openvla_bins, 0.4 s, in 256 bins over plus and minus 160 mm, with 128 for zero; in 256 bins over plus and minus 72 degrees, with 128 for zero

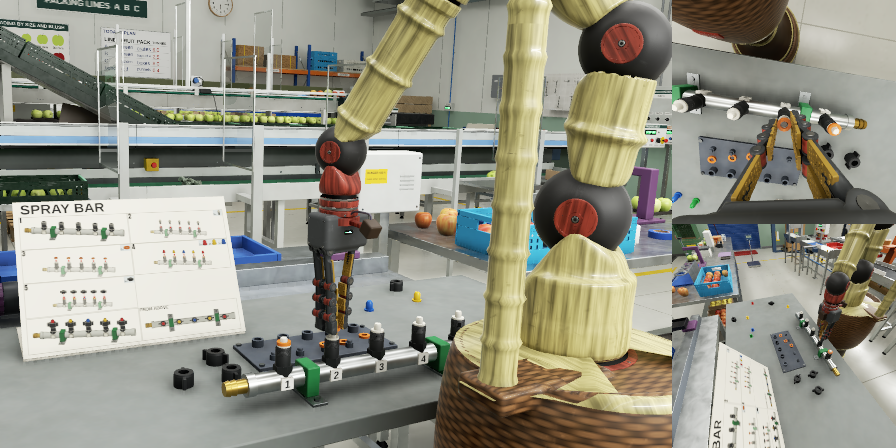R -3 156 1142, -4 98 18, -75 9 -66, 21. Base. Camera 1337, 4 -98 -18

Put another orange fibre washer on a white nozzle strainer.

128 137 129 128 128 128 33 128 128 128
